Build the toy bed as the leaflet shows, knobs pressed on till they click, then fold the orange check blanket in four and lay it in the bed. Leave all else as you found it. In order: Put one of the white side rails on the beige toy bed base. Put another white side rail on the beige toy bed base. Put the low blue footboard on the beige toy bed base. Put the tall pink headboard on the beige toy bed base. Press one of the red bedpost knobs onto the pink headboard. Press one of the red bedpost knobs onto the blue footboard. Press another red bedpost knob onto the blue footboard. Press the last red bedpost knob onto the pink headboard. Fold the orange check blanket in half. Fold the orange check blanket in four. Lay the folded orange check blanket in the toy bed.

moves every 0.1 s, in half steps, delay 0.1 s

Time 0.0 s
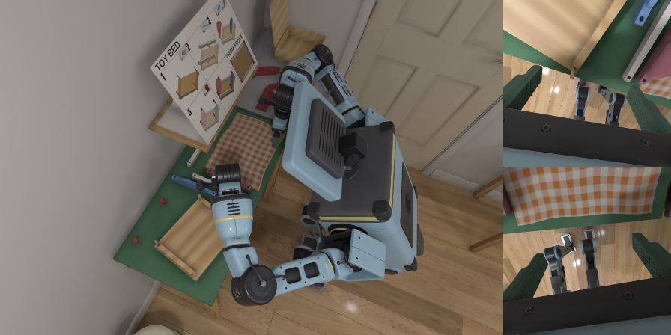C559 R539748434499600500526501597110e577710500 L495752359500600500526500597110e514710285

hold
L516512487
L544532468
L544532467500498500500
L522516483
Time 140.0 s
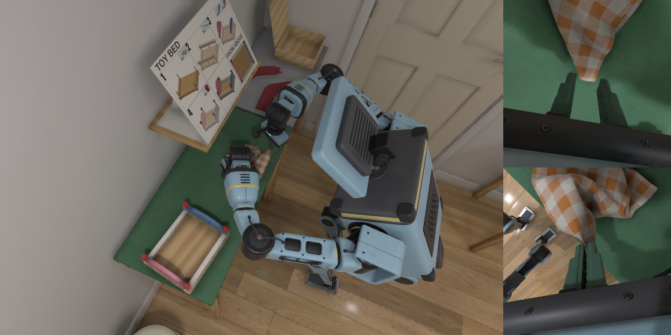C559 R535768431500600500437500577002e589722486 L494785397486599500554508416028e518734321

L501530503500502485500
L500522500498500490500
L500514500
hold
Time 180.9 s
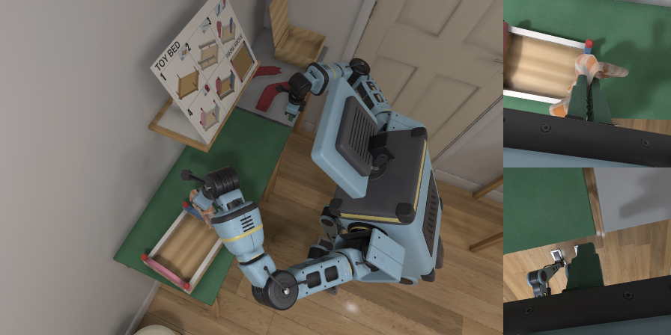C559 R558772474500600500538500593000e624733510 L471728351466592521552500586004e528713282

L488562482502500486500e497526488
L494570493503500484500e498522490
L496570494503500484500
L495566487504502484500
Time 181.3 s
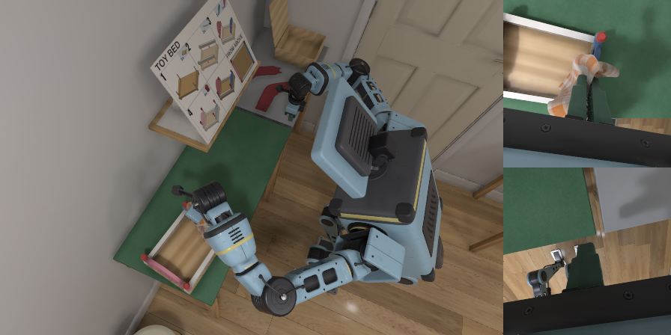C559 R558772474500600500538500593000e624733510 L469743349477595522551493586004e528719280

L491560481506502485500
L484554471504500491500
L478552465498500495500
L476548459494500498500
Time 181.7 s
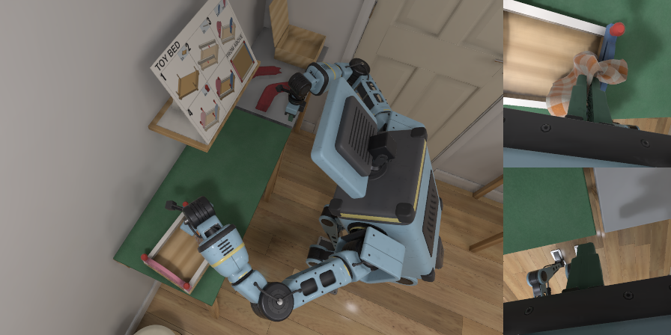C559 R558772474500600500538500593000e624733510 L466755343484596524551487585004e527725277

L475546457494500500500
L474544454493500501500
L474544454490500502500
L473540456487500505500e500502494
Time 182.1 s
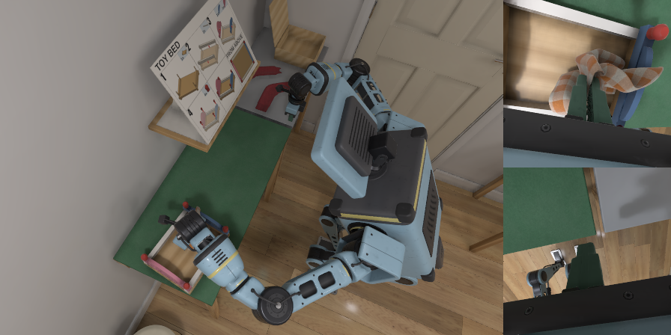C559 R558772474500600500538500593000e624733510 L461763335484597520551491585004e528728276

L475538457484500506500e502502496
L475534457484500508500
L473538456484500506500
L473536456484500506500
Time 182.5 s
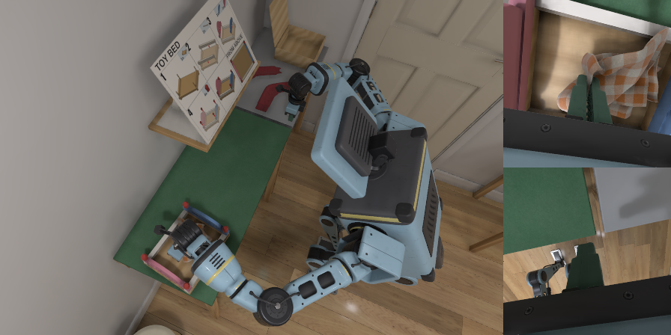C559 R558772474500600500538500593000e624733510 L455772325479597509551503586004e528730275

L476534459484500506500
L487522475490500504500
L495506491497500503500
hold
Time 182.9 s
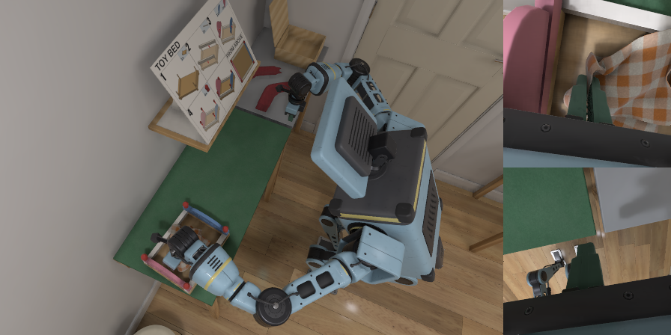C559 R558772474500600500538500593000e624733510 L451778318476597501551512585004e528732274

hold
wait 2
L501500503
hold
hold
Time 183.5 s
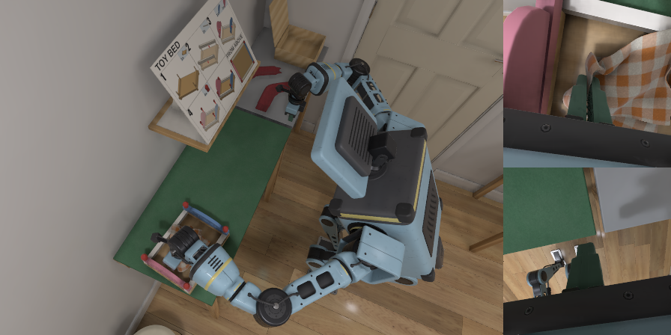C559 R558772474500600500538500593000e624733510 L451777319476597501551512585004e528732274

hold
L500500500500500500522
hold
hold
hold
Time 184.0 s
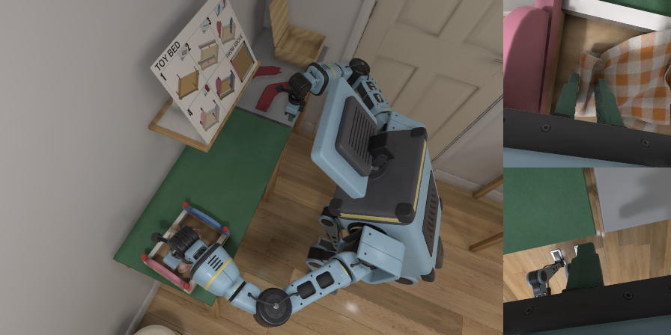C559 R558772474500600500538500593000e624733510 L451777319476597501551512585026e528732274

L496488494503500499500
L490466483505500498500
L498440488506500496500
L518422508507500494500e502468505
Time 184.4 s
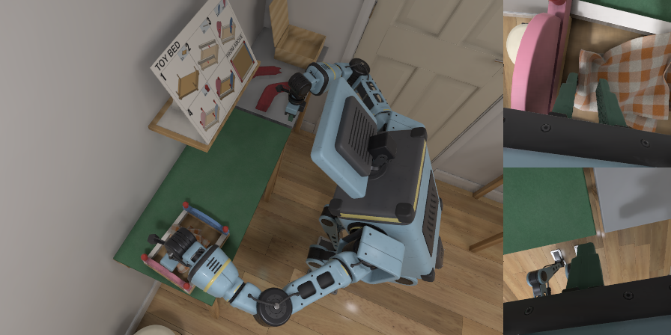C559 R558772474500600500538500593000e624733510 L450770316477597504551509586026e528730275

L545426532503500488500e501466509
L573450548498500480500e500472511
L588472559494500474500e495482517
L591476562492500473500e493482523
